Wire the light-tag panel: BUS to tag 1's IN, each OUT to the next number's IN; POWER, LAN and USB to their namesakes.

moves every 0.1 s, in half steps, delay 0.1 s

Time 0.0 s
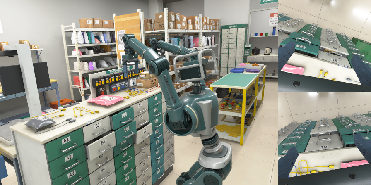C514 R525556634499600500448500415110e593533631 L485549568499600501448500415110e522532514

hold
R500496500 L500496500
R500488500e500488500 L500488500e500488500
R500476500e500474500 L500476500e501472497
R500464500e500462500 L500464500e499462498
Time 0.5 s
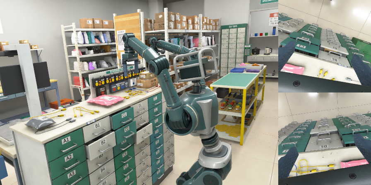C514 R525554634499600500448500415110e593532630 L484547568499600501448500415110e522531514

R500456500e498460501 L500454500e499460503
R500448500e495460497 L500446500e505458509
R500450500e495458497 L500450500e506456506
R500456500e500458500 L500456500e503456501
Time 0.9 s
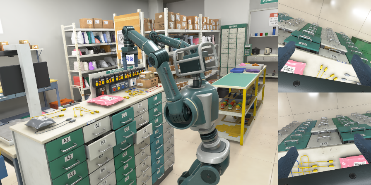C514 R525544634499600500448500415110e592523630 L485537568499600501448500415110e522522515

R500460500e500458500 L500460500e500458500
R500460500e500460500 L500460500e500460500
R500460500e500460500 L500460500e500460500
R500460500e500460500 L500460500e500460500
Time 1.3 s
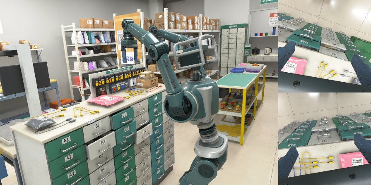C514 R525534634499600500448500415110e592513630 L485527568499600501448500415110e523512515

R500460500e500460500 L500460500e500460500
R500458500e500460500 L500458500e500458500
R500458500e500458500 L500458500e500458500
R500458500e500458500 L500458500e500458500
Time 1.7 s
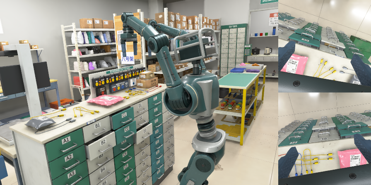C514 R525525634499600500448500415110e592504630 L485518568499600501448500415110e523503515

R500458500e500458500 L500458500e500458500
R500462500e502458499 L500460500e495460497
R500470500e504458501 L500468500e495460491
R500480500e505470503 L500482500e499470492
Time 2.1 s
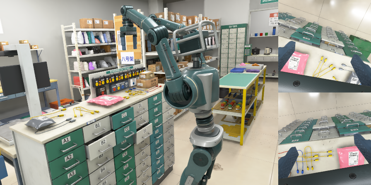C514 R525516634499600500448500415110e592495630 L485509568499600501448500415110e522493515

Re503486501 L500492500e501486497
hold
hold
hold
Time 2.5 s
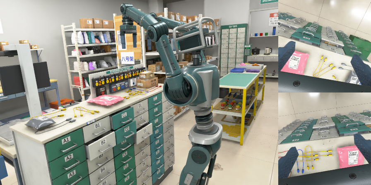C514 R525515634499600500448500415110e593491631 L485507568499600501448500415110e522489513

hold
R504520494499494496460e505506517 L500498500500500500460
R506546487496488495460e510512537 L500500500500500500460
R510570486495482491460e512522557 L501500502500500500460
R518586484494476489460e507534573 L501500502500500500460
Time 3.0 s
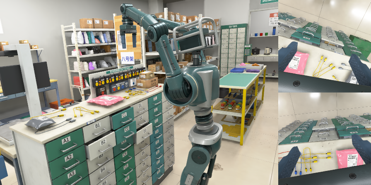C514 R526520632502600499452500412098e594492634 L485507567499600501448500415097e522490514

R524606484494472487460e498550587 L500500500500500500460
R529620486493468485460e494558586 L500500500500500500460
R536624493495468483463e496550566 L500498500500500500461
R540624502495470485500e501542548
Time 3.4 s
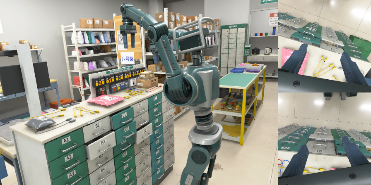C514 R531543629512599497472500404062e594502652 L485507568499600501448500415061e522490514

R543624509497474484500e503540543
R545622517497476484500e499544544 L500500500
R546622525498478486500e499562555
R545620534499482490500e503570556
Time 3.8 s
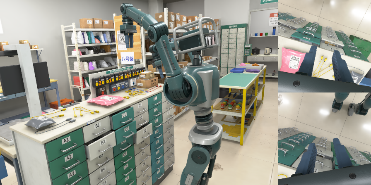C514 R540571631525597498492500400034e594512663 L485507567499600501448500415031e522490514

R546616540499486492500e511578553
R548614545501490491500e516586551
R547612550500496494500e529586545
R548612552501500496500e540592540
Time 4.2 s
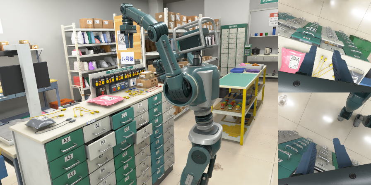C514 R550597640532595501504500400034e596529675 L485507567499600501448500415031e522490514

R551610553501504497500e550592532
R551608553500508500500e562586522
R550608551501514502500e569580513
R554610550501516504500e570574503
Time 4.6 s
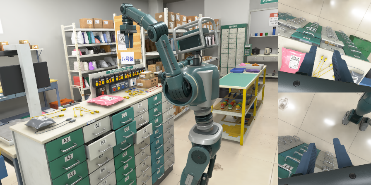C514 R561622651534594500501499400034e607549682 L485507568499600501448500415031e522489514

R555608546502518506500e570562496
R559610540502522508500
R562610535502524508500
R564612528502526508500
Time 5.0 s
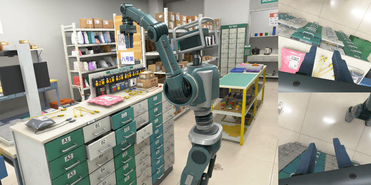C514 R573647662530595495486500401034e623563682 L485507568499600501448500415031e522489514

R565612519503526510500
R565610513505528509500e534526487
R566610504505530509500e520532489
R566612496506530511500e508530493
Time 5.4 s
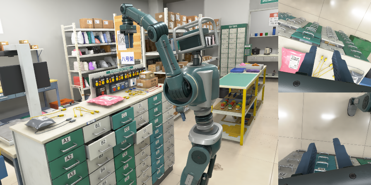C514 R587672666523597492466500406034e631569679 L485507568499600501448500415031e522490514

R563612486506530511500
R562612476506530511500
R559612467507532510500
R552610458509534510500
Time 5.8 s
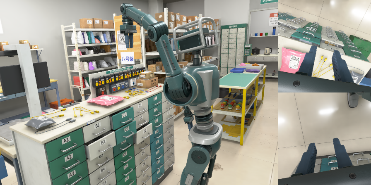C514 R602698664513599491445500416034e630578678 L485507568499600501448500415031e522489513

R545606450510534511500
R538602442509534510500
R528584445509530508500
R520568452506524506500
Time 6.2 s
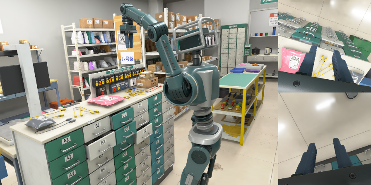C514 R612722653504600496426500433034e627596673 L485507568499600501448500415031e522489513

R512554460506520504500e538556448
R507542468506516504500e553546443
R509522482e538526461
R503506497502502499500e515506487
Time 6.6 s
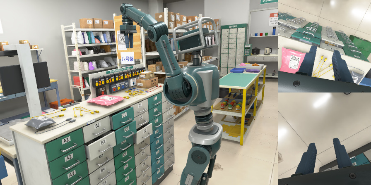C514 R615735644500600499416500446034e635609661 L484507568499600501448500415031e522490514

Re502500499
hold
R502498499
L501500502
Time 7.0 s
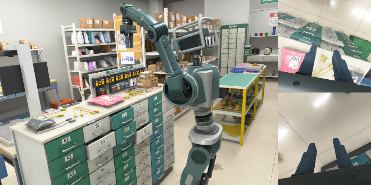C514 R615735644500600500416500446034e636610660 L484507568499600501448500415031e522490514

R500500500 L500504506502498499500
L502508512505496496500
L504510518508494493500
L504512524510490493500
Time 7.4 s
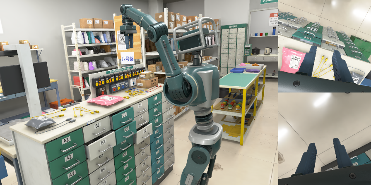C514 R615735644500600500416500446034e636610660 L485508569501600503449503414031e522490514

L506516532511488490500
L510518537515486487500e481506493
L512518543516482484500e477508493
L515518548517480480500e477508495
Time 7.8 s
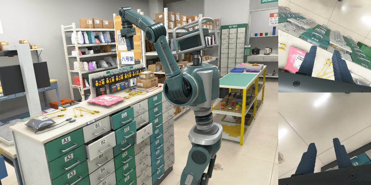C514 R615735644500600500416500446034e636610660 L486511576508599512457514411031e519491513

L521518552519478475500e477508493
L526514555520474471500e476510491
L531510557518470465500e474512491
L535506558516466459500e472514492
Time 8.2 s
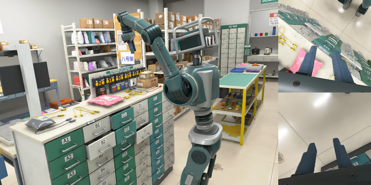C514 R615735644500600500416500446034e636610660 L491515587522593528478533408031e514493512

L538500559516464453500e472516490
L539492557515462447500e469518489
L541484556510462440500e467518490
L542474552506460433500e467520488
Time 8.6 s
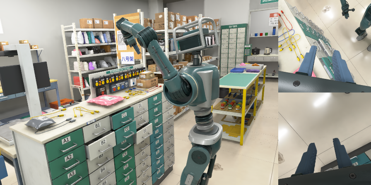C514 R615735644500600500416500446034e636610660 L499515600543577548517545412031e508496510

L539466549500460427500e466522486
L535460543496462422500e465524488
L529454539491462415500e466526486
L521448533485464408500e465528484
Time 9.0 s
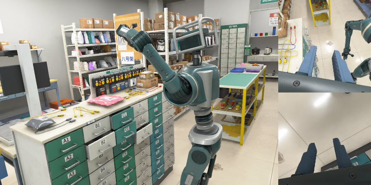C514 R615735644500600500416500446034e636610660 L508508611561547564562523425031e500501508

L510446526480470404500e465528484
L500446521476474400500e467530483
L490448516473478395500e469532481
L477450514471480390500e469534481
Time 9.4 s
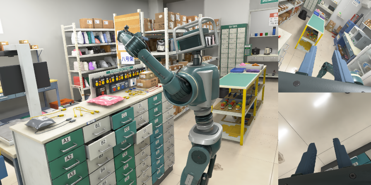C514 R615735644500600500416500446034e636610660 L510496617565510576572460444031e493507504

L455458517472478387500e466540479
L426476519477474396500e465546482
L406498520482468411500e465546484
L398516516483466421500e467546483
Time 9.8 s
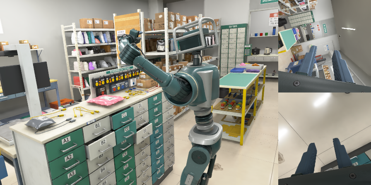C514 R615735644500600500416500446034e636610660 L500487621544478587522409466031e486515500

L402534508480466425500e472546484
L403554500476466426500
L409568491475468428500
L420580486474470431500
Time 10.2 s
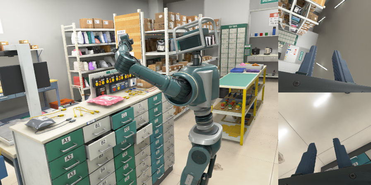C514 R615735644500600500416500446034e636610660 L478494623506477597471407479031e480525496

L432590478473472435500e484542482
L444596470474474437500e486542481
L455600464472474440500e488542481
L468602458469476443500e492534482
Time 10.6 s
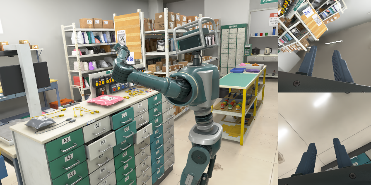C514 R615735644500600500416500446034e636610660 L463514618478501598431429485031e476535492

L478602452468478447500e494532481
L490598449470478451500e496530480
L497592446471480457500e496530482
L503584444471482461500e497530484
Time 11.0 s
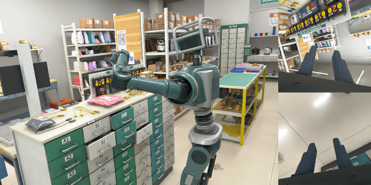C514 R615735644500600500416500446034e636610660 L458536607469533589410460483031e474543487

L509578443471484463500e500524485
L513570443473484467500e501518485
L514560445474486473500e500520487
L516552451478488476500e501518489
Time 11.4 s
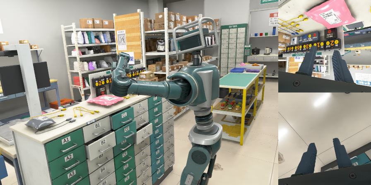C514 R615735644500600500416500446034e636610660 L459554595471559575404483477031e474549483

L514546453478490478500e501516489
L516538457479492481500e501514489
L515532462483492487500e501510491
L511526469486494488500e500512494
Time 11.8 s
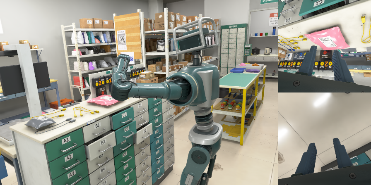C514 R615735644500600500416500446034e636610660 L463564584478575562404495471031e474552481

L509518476491496490500
L505512484494496494500
L503508491495498497500
L503504497497500499500
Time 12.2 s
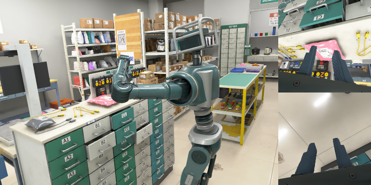C514 R615735644500600500416500446034e636610660 L465569579481581555406500467031e475554479

hold
L500500500
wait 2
B502498498
B506494493
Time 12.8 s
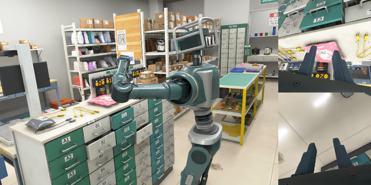C514 R615735644500600500416500446034e636610660 L465569578481582554406500467031e475554479

B512489486
B517484480
B522479475
B526475470
